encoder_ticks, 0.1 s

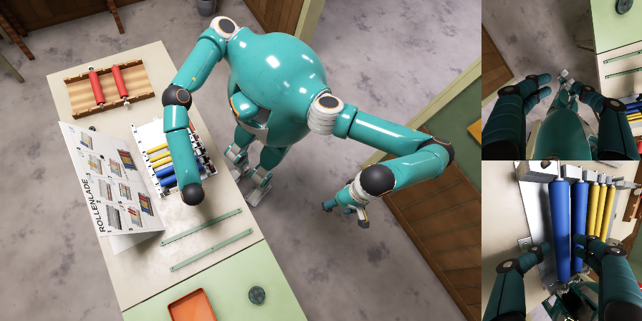R joints 111 9 -107 54 -68 103 -9, 457 -37 59, -21 -57 -79, -27 -74 61, 35, tips 0 -27 146, 12 25 147, -12 26 147. L joints 111 124 -71 119 -61 110 -15, 255 447 310, 1 0 -100, 76 -65 1, 32, tips 0 25 145, 12 -24 147, -12 -24 147. Torso joints 469. Base. Camera 655 359 1147, -34 -24 -91, -68 73 7
3314,2147,827,2662,1272,3225,1949,35,0,-27,146,12,25,147,-12,26,147,3316,3459,1243,3405,1359,3298,1873,32,0,25,145,12,-24,147,-12,-24,147,469,0,0,2048

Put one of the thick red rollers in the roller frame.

3347,2127,846,2597,1290,3275,1934,41,0,-29,146,12,28,147,-12,29,147,3316,3459,1244,3405,1360,3298,1874,32,0,25,146,12,-24,147,-12,-24,147,469,0,0,2048
